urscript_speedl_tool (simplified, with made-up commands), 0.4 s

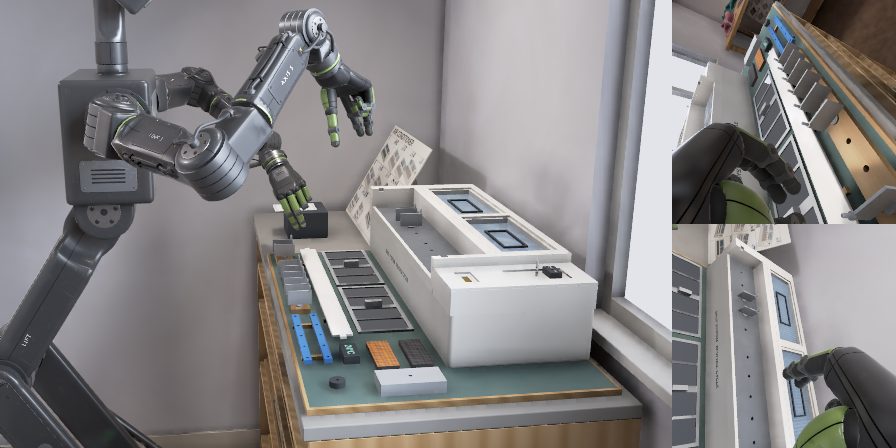R 27 243 1519, 24 97 -9, 46 -3 89, 96, tips 15 -12 123, 23 106 124, 6 106 125, -10 40 66, -22 39 59. L -87 523 1951, 42 91 -1, -16 9 98, 13, tips 15 -33 125, 23 -61 125, 6 -61 125, -10 -40 66, -22 -39 60. Base. Camera 639, 0 26 97, 100 -1 0

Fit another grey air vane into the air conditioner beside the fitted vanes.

right: speedl(in_tool([0.000, 0.000, 0.000, 0.00, 0.00, 0.00]), a=5)
right: rq_move(0)
right: set_thumb([0.000, 0.000, 0.000])
right: set_index([0.000, 0.000, 0.000])
right: set_middle([0.000, 0.000, 0.000])
right: set_ring([0.000, 0.000, 0.000])
right: set_little([0.000, 0.000, 0.000])
left: speedl(in_tool([0.096, 0.034, 0.034, 0.00, 0.00, 0.00]), a=5)
left: rq_move(220)
left: set_thumb([0.000, 0.000, 0.000])
left: set_index([0.000, 0.000, 0.000])
left: set_middle([0.000, 0.000, 0.000])
left: set_ring([0.000, 0.000, 0.000])
left: set_little([0.000, 0.000, 0.000])
set_base([0.000, 0.000, 0.000])
